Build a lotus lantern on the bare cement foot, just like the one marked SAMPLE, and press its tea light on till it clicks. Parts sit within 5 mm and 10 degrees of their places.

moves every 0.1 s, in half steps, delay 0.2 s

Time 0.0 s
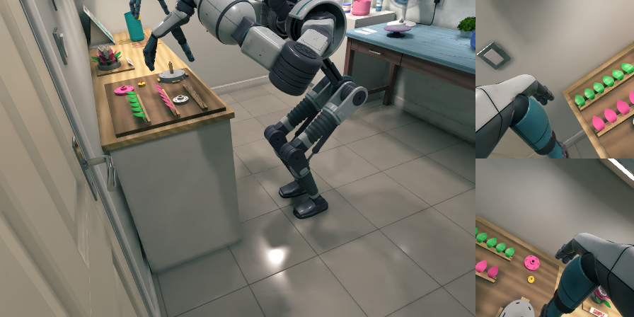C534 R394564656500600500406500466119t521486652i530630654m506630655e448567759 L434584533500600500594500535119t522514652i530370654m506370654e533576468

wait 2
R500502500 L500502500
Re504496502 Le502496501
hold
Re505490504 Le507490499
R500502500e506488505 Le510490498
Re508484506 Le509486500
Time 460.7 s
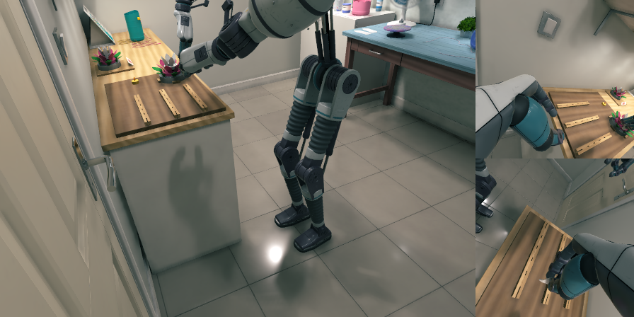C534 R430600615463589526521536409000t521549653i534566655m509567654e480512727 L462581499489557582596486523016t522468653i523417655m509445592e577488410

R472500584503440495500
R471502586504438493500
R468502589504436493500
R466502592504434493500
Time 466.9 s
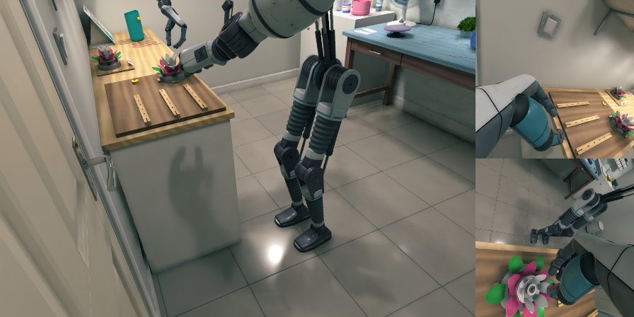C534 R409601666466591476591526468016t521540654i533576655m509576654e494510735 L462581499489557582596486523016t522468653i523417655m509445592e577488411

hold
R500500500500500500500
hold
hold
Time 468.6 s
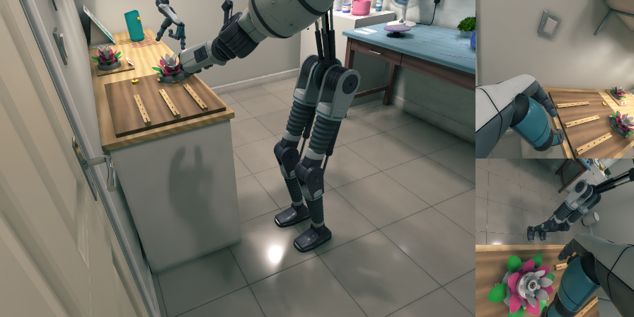C534 R408600666465591478590525463085t521487652i522630653m509554593e493510734 L462581499489557582596486523016t522468653i523417655m509445592e577488410

R484496497502522496500t500513502i500488502
R470496492503538495500t500514501i500489501
R459496489502552492500t500512500i500492500
R451498487501562489500t500510500i500492500
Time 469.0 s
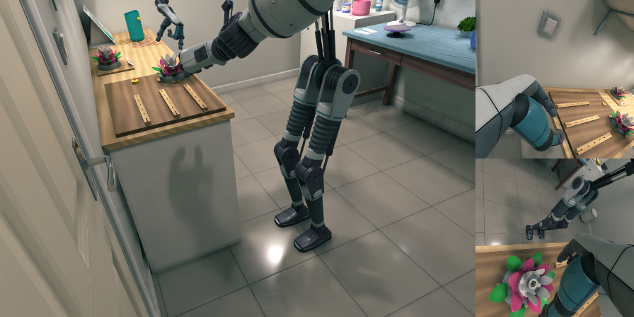C534 R406600666465592483586524454070t521497653i522619655m509554593e492510734 L462581499489557582596486523016t522468653i523417655m509445592e576488410

R448500488502566487500t500510500i500490500
R445500489501568489500t500511500i500490500
R444498491498568490500t500511500i500489500
R444498491496568489500t500510500i500489500
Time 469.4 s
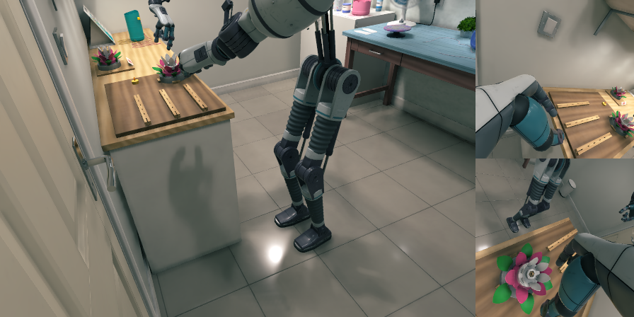C534 R395600664469595500559519422050t521510653i522607655m509554593e487511731 L462581499489557582596486523016t522468653i523417655m509445592e576488410

R445498489495568491500t500509500i500489500
R444500491495568491500t500509500i500490500
R444500491493568492500t500509500i501490500
R444500492492568494500t500509500i501489500
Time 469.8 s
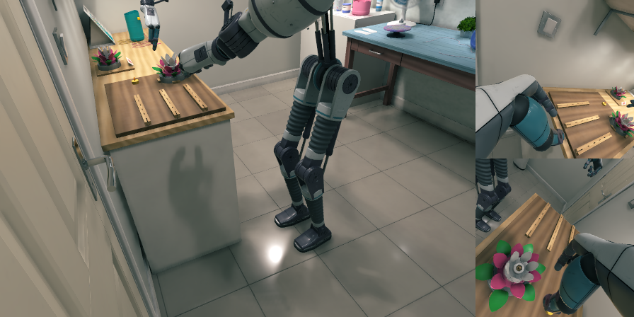C534 R384599662480597511516514402031t521522653i522593655m509554593e482512729 L462581499489557582596486523016t522468653i523417655m509445592e576488411

R445498493491568496500t500509500i500495500
R445498493489568495500t500503500i500495500
R445498493488568497500t500504500i500497500
R445500493489566499500t500502499i500496499m500500499
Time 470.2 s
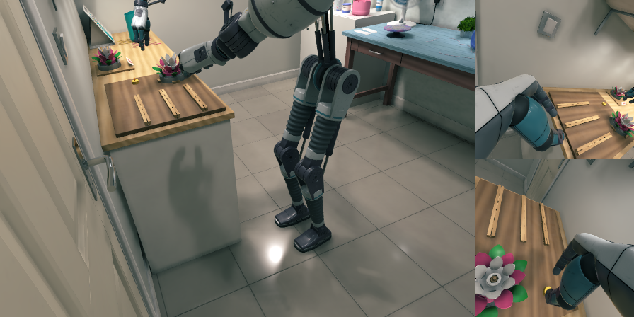C534 R373599660492599513468510406015t521533653i523583655m509554593e479513727 L462581499489557582596486523016t522468653i523417655m509445592e576488410

R446502496489566499500t500501500i500499500m500501500e487494494
R447506494488568501500t500501500e485496490
R445514495487572503500m500500501
R452542494489562504500
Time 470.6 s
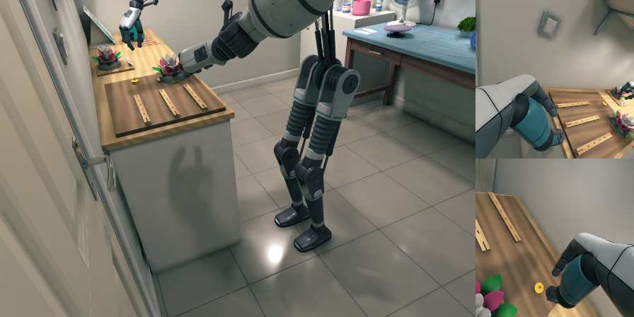C534 R363600659500600508431505427012t521535653i523580655m509554592e476513725 L462581499489557582596486523016t522468653i523417655m509445592e576488410

R468580498492542503500
R481606497496524503500
R493614501
R499596502
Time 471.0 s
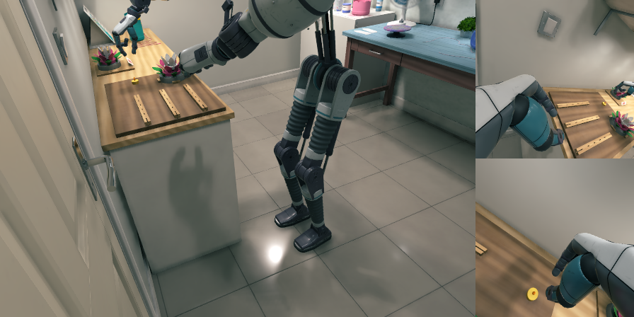C534 R354611657501600500408501460011t521536653i523581655m509554593e470516720 L462581499489557582596486523016t522468653i523417655m509445592e576488410

R501564503
R502530501
R502512501
hold
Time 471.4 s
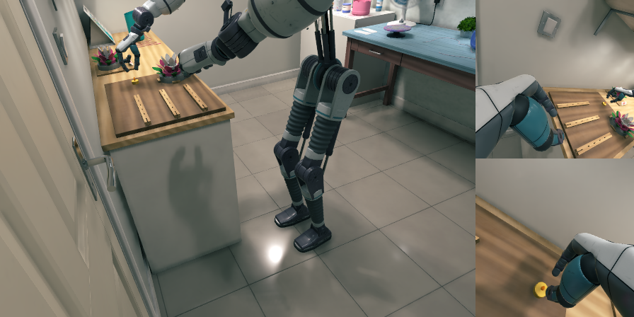C534 R354628658500600500408500462011t521536653i523581655m509554593e466520717 L462581499489557582596486523016t522468653i523417655m509445592e576488410

hold
R500510500
R497520501500502500500
R497532501
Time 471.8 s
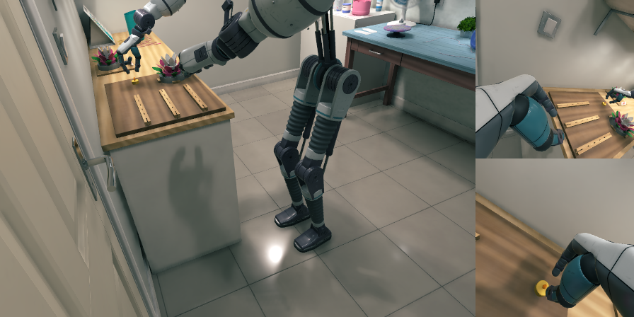C534 R354628658500600500408500462011t521536653i523581655m509554593e466520717 L462581499489557582596486523016t522468653i523417655m509445592e576488410

R498536499
R498536499e485506486
R498530499
R498518499500500500500
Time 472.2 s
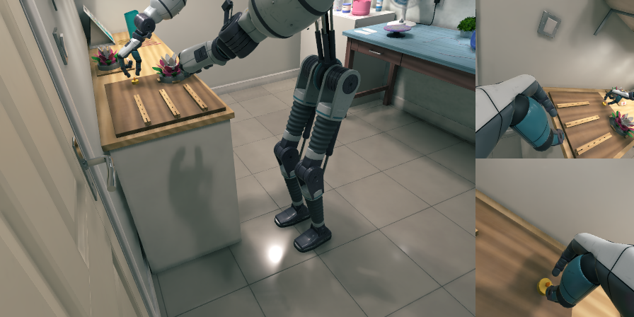C534 R353635657500600500407500462011t521536653i523581655m509554593e463522714 L462581499489557582596486523016t522468653i523417655m509445592e576488410

R499514502
hold
R500502500
hold
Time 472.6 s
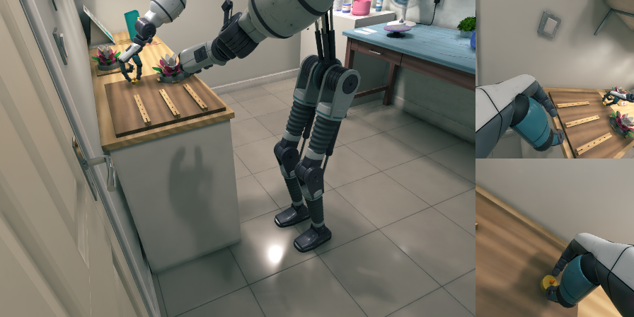C534 R353639657500600500407500462011t521536653i523581655m509554593e462523713 L462581499489557582596486523016t522468653i523417655m509445592e576488410

Rt500503500i501496500
Rt500505500i501495500
Ri500497500
Rt500506500i500500499
Rt500506500
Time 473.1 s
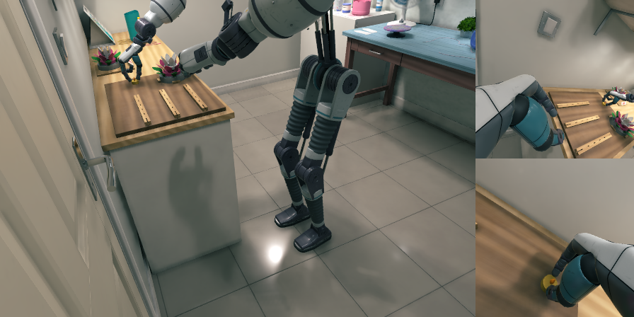C534 R353639657500600500407500462009t521537654i524578655m509554593e462523713 L462581499489557582596486523016t522468653i523417655m509445592e576488410

Rt500507500i500501500
Rt500507499
Rt501508499i500501500
hold
